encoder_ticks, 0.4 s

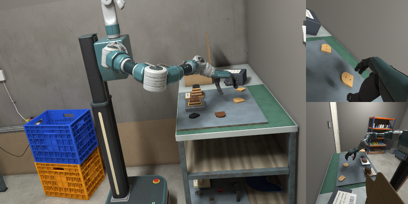R joints 75 49 -87 108 31 -55 64, 623 -107 936, 28 3 -96, 94 20 28, 61, tips 15 8 125, 23 85 126, 6 85 125, -9 40 66, -21 40 59. Torso joints 688. Camera 442 -1578 1458, -14 93 -35, 98 9 -15
2896,2606,1064,3273,2395,1428,2779,61,15,8,125,23,85,126,6,85,125,-9,40,66,-21,40,59,688

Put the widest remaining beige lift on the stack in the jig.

2948,2486,1012,3007,2697,1490,2514,61,15,8,125,23,85,126,6,85,125,-10,40,65,-21,40,59,688
